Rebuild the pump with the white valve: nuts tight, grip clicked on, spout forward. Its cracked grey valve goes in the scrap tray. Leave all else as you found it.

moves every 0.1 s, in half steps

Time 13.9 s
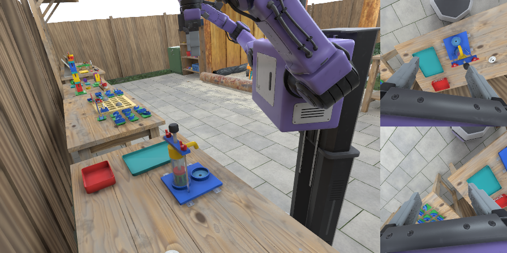C524 R497525531500600500502500400094e567511564 L504521441500600500502500400094e527482365

B500500579
B500500574
B500500568
B500500562
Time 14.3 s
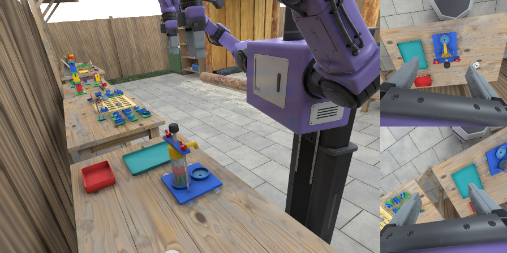C524 R479525509500600500523500403094e540511555 L504521422500600500523500403094e544482352

R501500502 B500500555
B500500546
R501500503 B500500537
B500500527
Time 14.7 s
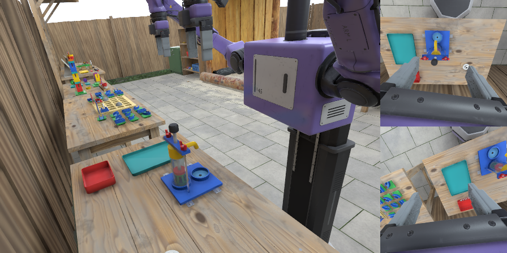C524 R471525494500600500535500406094e523511547 L506521411500600500535500406094e556482346

L501500503 B500500517
R503500504
hold
hold
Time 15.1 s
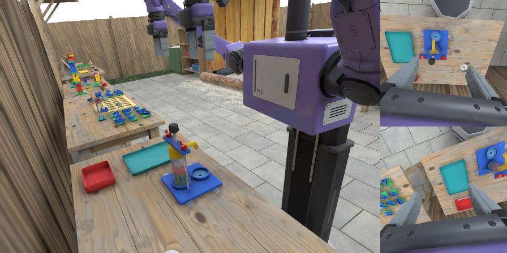C524 R470525492500600500537500407094e520511545 L507521410500600500537500407094e558482345

L499500502
R500498500
hold
hold
hold
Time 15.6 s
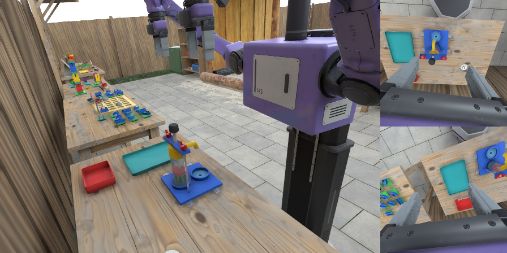C524 R470525493500600500537500407094e520511545 L507521410500600500537500407094e558482345

E501500
E513501
E537504
E568508
E600512
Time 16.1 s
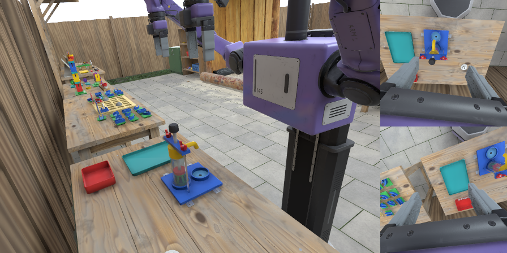C524 R470525493500600500537500407094e520511545 L507521410500600500537500407094e558482345

E628515
E649518
E663519
E667520
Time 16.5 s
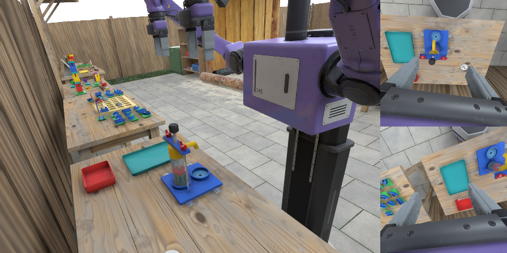C524 R470525493500600500537500407094e520511545 L507521410500600500537500407094e558482345

E662519
E647518
E625515
E595511
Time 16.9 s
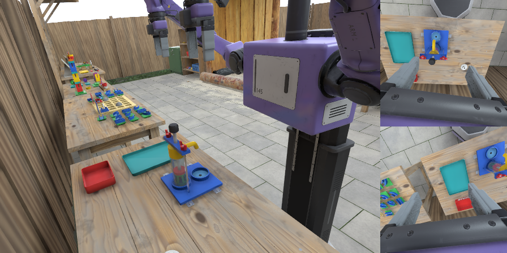C524 R470525493500600500537500407094e520511545 L507521410500600500537500407094e558482345

E561507
hold
hold
hold
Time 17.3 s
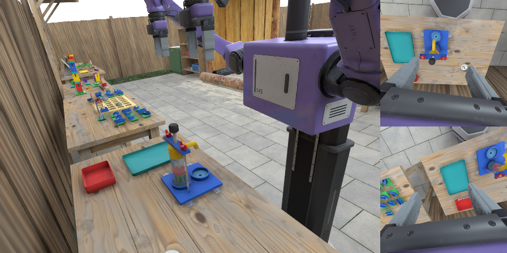C524 R470525493500600500537500407094e520511545 L507521410500600500537500407094e558482345

hold
hold
hold
R490518483500518500460 L493520495500478500500
R479536464500538500460 L485544489500454500500
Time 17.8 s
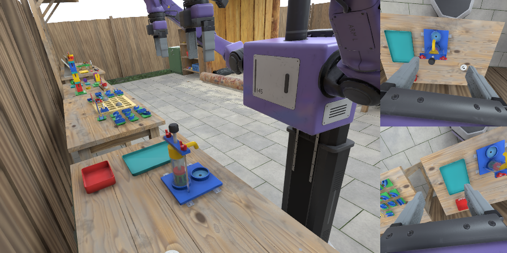C524 R469526492500600500533500406065e520511545 L506523410500600500541500409094e558482345

R465558445500558500460 L473574482500422500500
R456570432500570500476 L462596477500400500460
R452578426500578500500 L459608473500386500460
R453580424499582502500e461488465 L458612472500380500460
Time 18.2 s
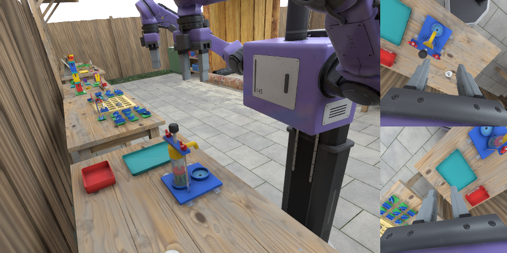C524 R463536481501600501496501400030e515511541 L501537406500600500582499442052e554487342

R453580424499582502500e460486462 L459612473500378500476
R453580422499582502500e458484457 L459614473500378500500
R452580422499582502500 L459614473499378502500
R453580424499582502500 L459616473499378502500
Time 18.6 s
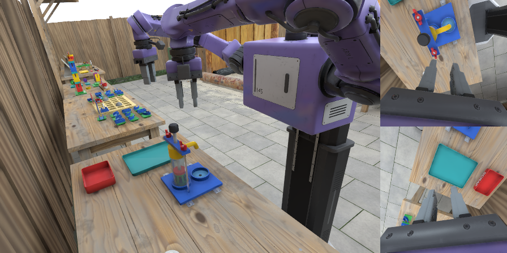C524 R455549469501600501453501412030e508507534 L494555402501600499600499505030e549494339

R456572432499574502500 L459614473499378502500
R464560443497562501500 L462614477501382503500
R477538463497542501500 L471614483501408503500
R488520482 L482610487501440503500
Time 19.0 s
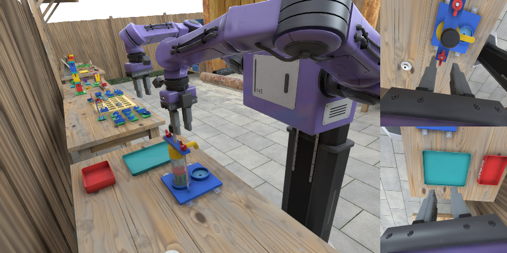C524 R450558461501600500427501431030e503504526 L488574398500600500580500561030e544502337

L490594493500470500500
L497570497
L500542500
L500522500
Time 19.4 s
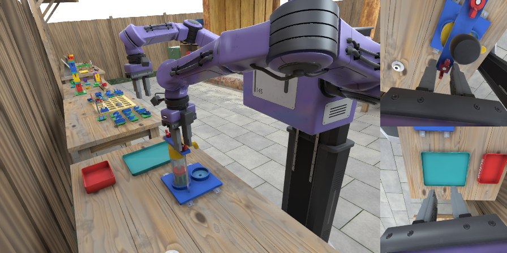C524 R449559461500600500426500433030e503504526 L488585398500600500574500567030e541509337

hold
hold
hold
L500498500500500500470
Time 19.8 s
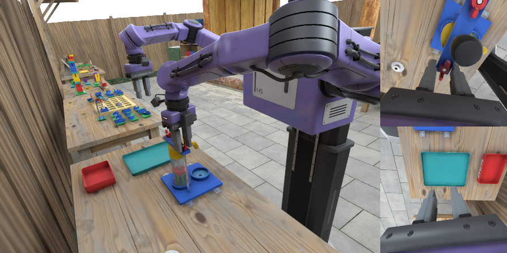C524 R449559461500600500426500433030e503504526 L487586398500600500574500567025e541509337

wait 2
R499500497
L499498497500494500500
L499498497500472500500
L499498497500444500500
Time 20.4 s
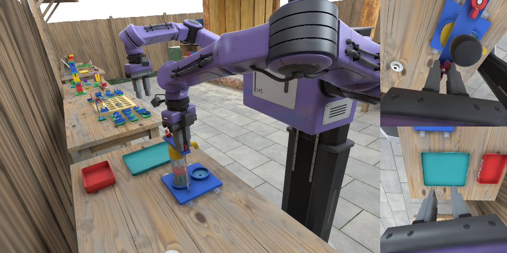C524 R449559460500600500426500433030e503504525 L488586398500600500572500570018e541509337

L498498499499420502500
L498498499499406502500
R500500500 L498498499499398502500
L498498499499396502500e502496501
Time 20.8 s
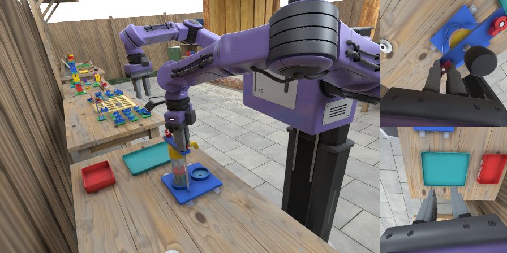C524 R449559460500600500426500433030e503504525 L488586398500600500534500594017e541509337

L498498499499396502500
L498498499499396502500
L496498498499398502500
L496498498499408502500
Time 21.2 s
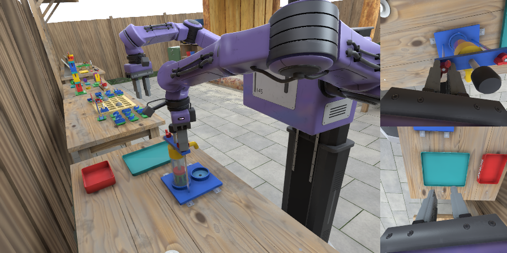C524 R449559460500600500426500433030e503504525 L488586398500600500478500598017e541509337

L496498498499434502500
hold
hold
hold
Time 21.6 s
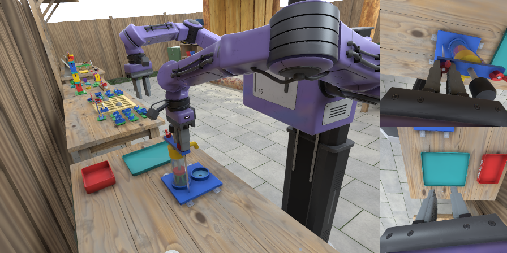C524 R450559460500600500426500433030e503504525 L488586398500600501451500587017e541510336

L497498497498498499500
hold
hold
hold
L500500500500500500500
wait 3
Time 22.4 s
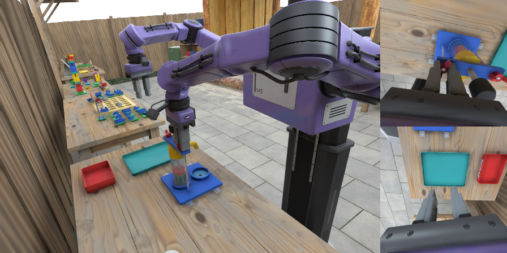C524 R449559460500600500426500433030e503504525 L488586398500600501450500587017e541510336

L500500500500500500513
hold
hold
hold
L500492500
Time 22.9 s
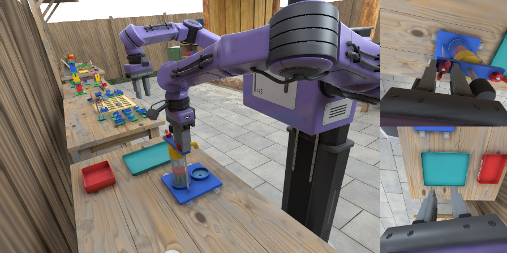C524 R449559460500600500426500433030e503504525 L488586398500600501450500587030e541510336

L499470497
L499456493
L501462483
L506478472499500502470
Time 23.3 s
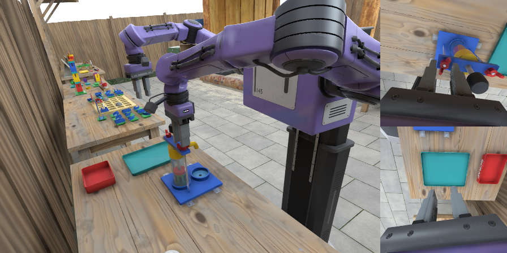C524 R449559460500600500426500433030e503504525 L488580397500600501450500587028e542507336

L507492464
L507500464
L504506476
L503514488
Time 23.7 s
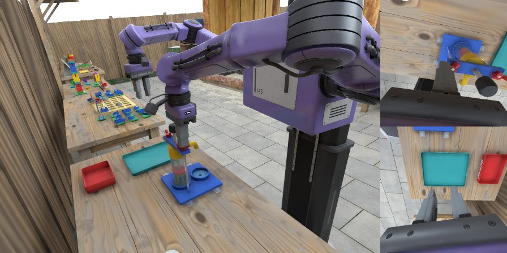C524 R449559460500600500426500433030e503504525 L489580392499600500450499587000e545507332

L501522498
L505526502
L519522511
L531514518
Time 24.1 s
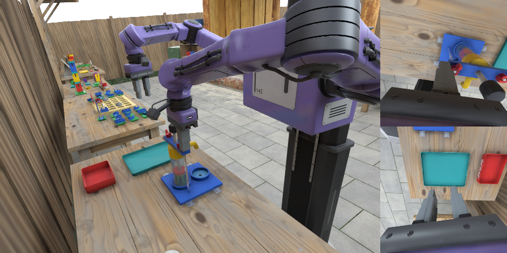C524 R449559460500600500426500433030e503504525 L490584392500600500450500587000e545508332

L538506528
L532500536
L516500542
L499500546
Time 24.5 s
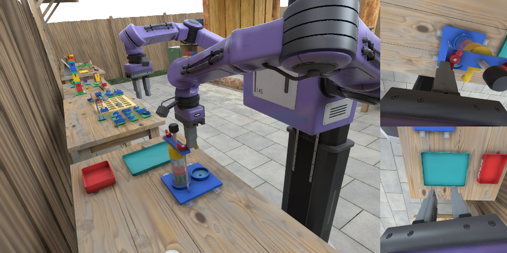C524 R449559460500600500426500433030e503504525 L494584398499600500450500587000e544508333

L483500547
L473500541
L463500529
L456498511
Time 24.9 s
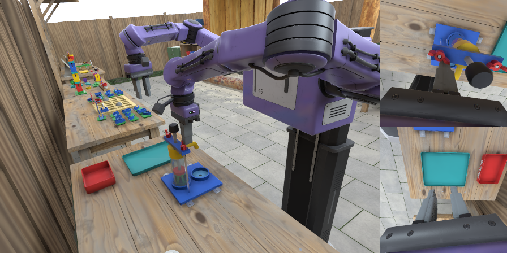C524 R449559460500600500426500433030e503504525 L490584404500600500450500587000e540509338

L452500494
L452500481500500500500
L454500471
L461500465
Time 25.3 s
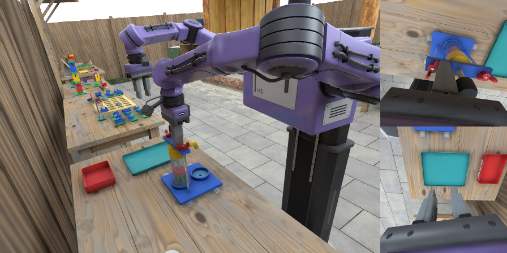C524 R449559460500600500426500433030e503504525 L483584401500600500450500587000e538510341

L477500459
L496498455
L512498453
L524498456
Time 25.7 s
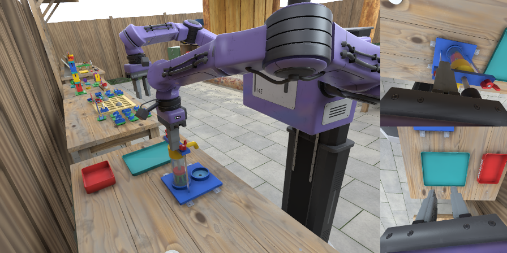C524 R449559461500600500426500433030e503504525 L482584395500600500450500587000e540510338

L536500468
L545500483
L550500500
L548500515
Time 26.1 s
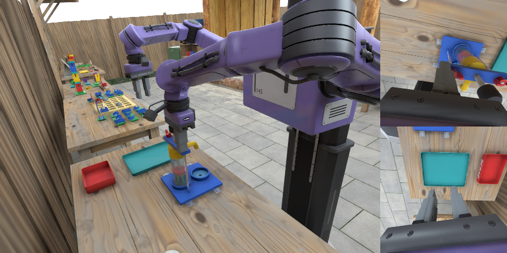C524 R449559460500600500426500433030e503504525 L488584392499600500450500587000e544509332

L546498525
L540498533
L528498541
L511500544
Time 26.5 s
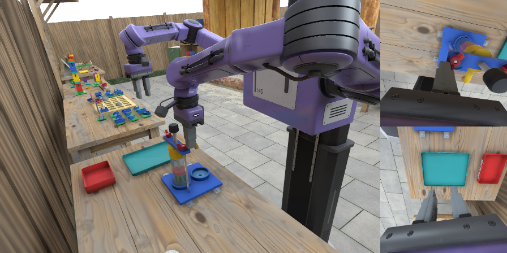C524 R449559460500600500426500433030e503504525 L494584397499600500450500587000e544508332

L494500548
L481500544
L469500536
L459500523
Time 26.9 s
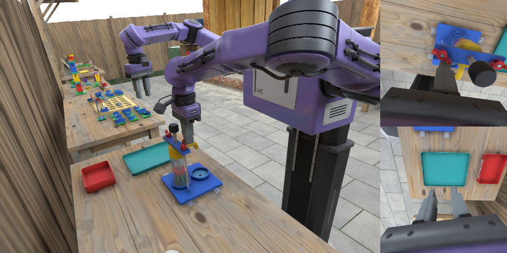C524 R449559460500600500426500433030e503504525 L491584403500600500450500587000e541508338

L453500503
L453500488
L453500477
L455500469
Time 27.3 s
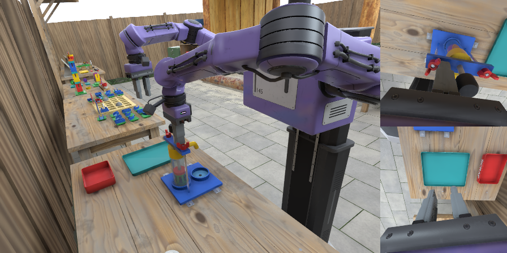C524 R450559460500600500426500433030e503504525 L484584402500600500450500587000e538510341

L467500461
L480500461
hold
L497498483
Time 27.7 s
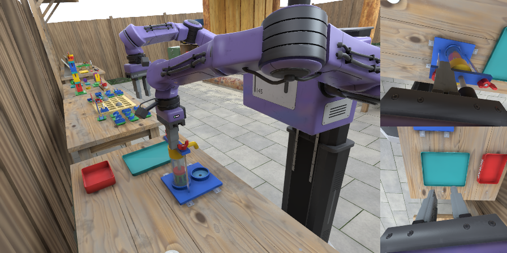C524 R449559460500600500426500433030e503504525 L481584397500600500450500587000e539511339

hold
hold
hold
L510500487
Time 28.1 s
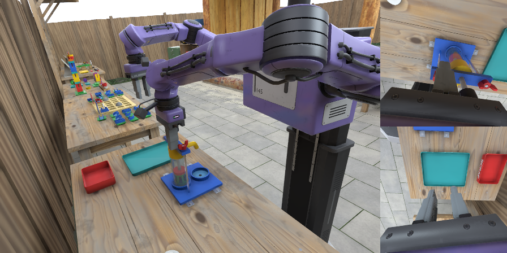C524 R449559460500600500426500433030e503504525 L480584396500600500450500587000e539510339

L520500474
L532500466
L540500469
L544500485
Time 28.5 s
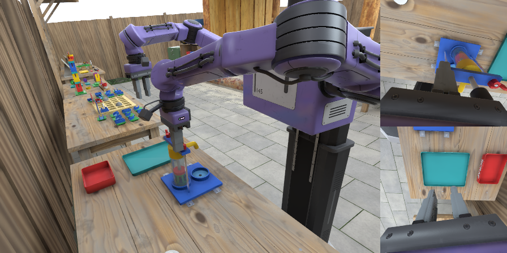C524 R449559460500600500426500433030e503504525 L485584392499600500450500587000e542510334

L548500501
L547500517
L546498525
L540498533
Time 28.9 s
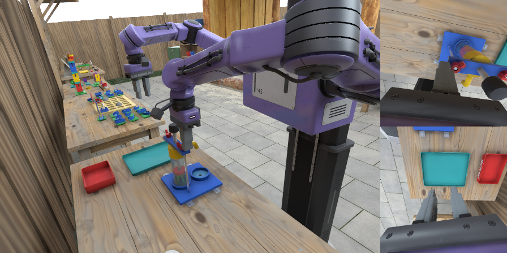C524 R449559460500600500426500433030e503504525 L492584394499600500450500587000e545509331

L528498541
L510500546
L492500547
L477500542
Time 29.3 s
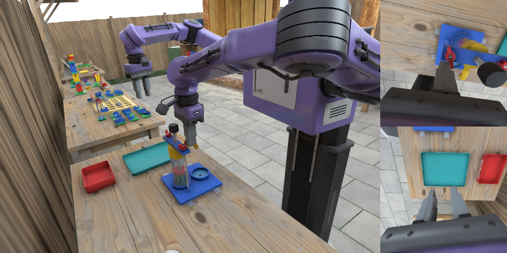C524 R449559460500600500426500433030e503504525 L494584400500600500450500587000e543508334

L468500538
L458500521
L453500503
L452500485
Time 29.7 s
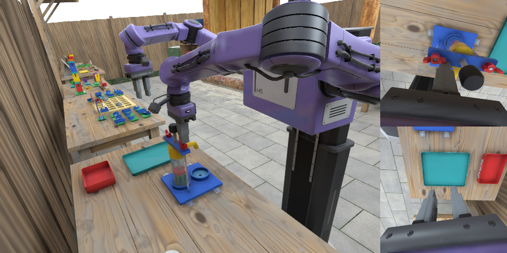C524 R450559460500600500426500433030e503504525 L488584404500600500450500587000e539509340

L453500477
L457500468
L467500461
L487498455
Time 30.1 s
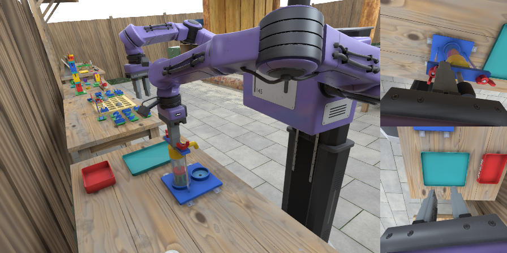C524 R449559460500600500426500433030e503504525 L481584399500600500451500587000e538510341

L503496453
L509482465
L511468481
L525466507
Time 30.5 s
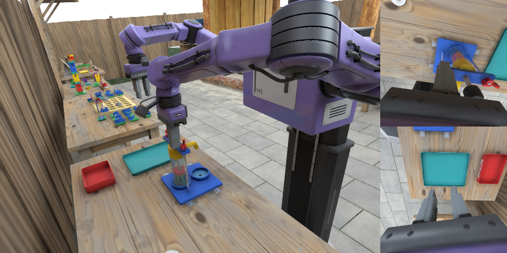C524 R449559460500600500426500433030e503504525 L482581394500600500450500587000e541509337

L541474527500508500500
L539488530500546500500
L526494520500590500530
L512498508498626499500
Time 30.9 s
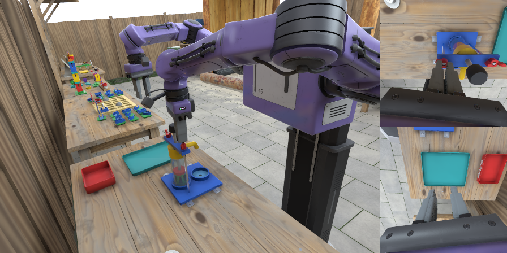C524 R450559460500600500426500433030e503504525 L488578398499600500476500597024e542507336

L504500502499644497500
L500500500500648500500
L500500500500650500500
L500500500500650500500
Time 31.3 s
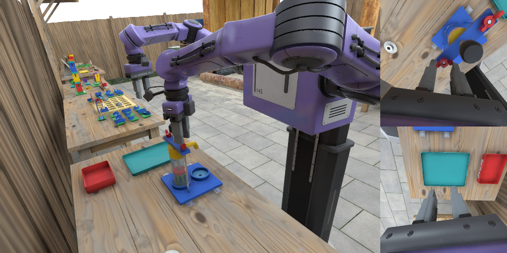C524 R449559460500600500426500433030e503504525 L488578398500600500553500585030e542507336

L500500500500652500500
L500500500500650500500
L500500500500646500500
L500506500500628500500
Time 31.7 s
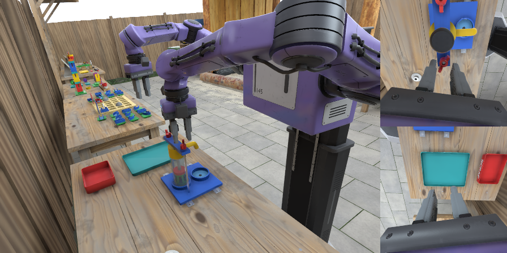C524 R449559460500600500426500433030e503504525 L488578398500600500598500519030e542506337

L500512500500602500500
L500524500500566500500
L500530500
L501532498
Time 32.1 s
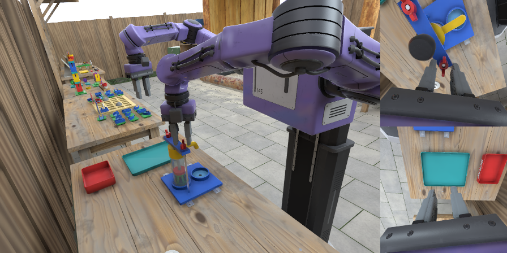C524 R449559460500600500426500433030e503504525 L488582398500600500598500482030e542508337

L501526498
hold
hold
hold
hold
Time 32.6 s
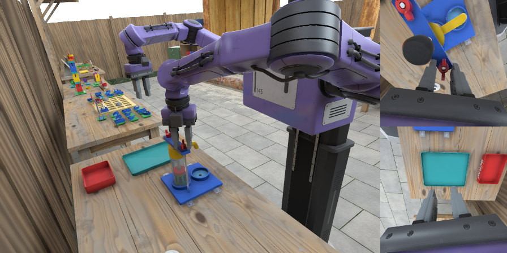C524 R449559460500600500426500433030e503504525 L488585398500600500598500482030e541509336

L500500500500500500470
hold
hold
hold
L502500501500496500500
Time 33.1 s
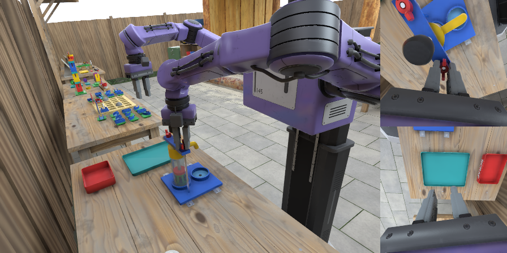C524 R449559460500600500426500433030e503504525 L488585398500600500598500482018e541509336

L502500501500472500500
L502500501500444500500
L502500501500418500500e501496503
L500500500500406500500
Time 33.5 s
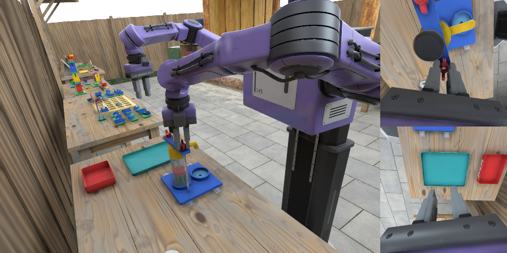C524 R449559460500600500426500433030e503504525 L488585398500600500599500512018e541509336

L500500500500400500500
L500500500500398500500
L500500500500400500500
L500500500500408500500
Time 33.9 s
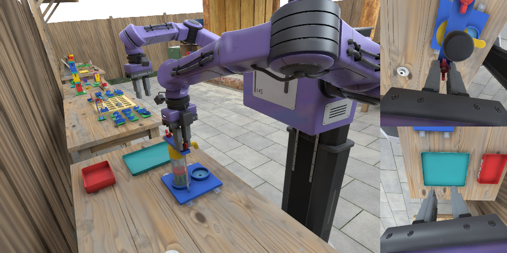C524 R449559460500600500426500433030e503504525 L488585398500600500579500562018e541509337

L500496500500434500500
L500494500
L500492500
hold
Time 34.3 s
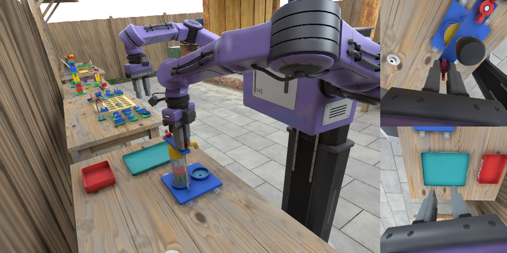C524 R449559460500600500426500433030e503504525 L488584398500600500563500578018e541509336

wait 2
L500500500
hold
L500488500
L502464501
R507502488 L512450497
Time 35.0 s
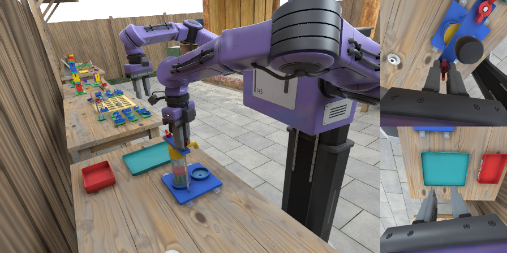C524 R449559460500600500426500433030e503504525 L488582398500600500563500578018e542508337

R521508468 L531448490
R539514441 L552482481
R556520413e486480463 L570528474
R568524395e481476450 L581574470
